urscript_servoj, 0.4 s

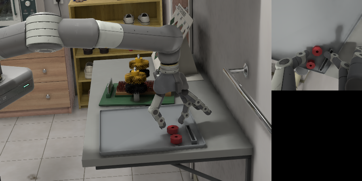R joints 24 72 72 81 -95 89 -20, 685 168 56, 1 1 -100, 70 71 2, 48, tips 0 -36 175, 30 122 159, 0 35 178, -30 124 157. Torso joints 722. Camera 1124 -1166 690, -37 86 -35, 93 37 -5
servoj([0.4159, 1.2606, 1.2582, 1.4185, -1.6662, 1.5572, -0.3458])
rq_move(175)
set_thumb([0.000, -0.036, 0.175])
set_index([0.030, 0.122, 0.159])
set_middle([0.000, 0.035, 0.178])
set_ring([-0.030, 0.124, 0.157])
set_torso([0.722])

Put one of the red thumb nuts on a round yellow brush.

servoj([0.4155, 1.2979, 1.2565, 1.4220, -1.6987, 1.5412, -0.3271])
rq_move(174)
set_thumb([0.000, -0.037, 0.175])
set_index([0.030, 0.126, 0.156])
set_ring([-0.030, 0.125, 0.157])
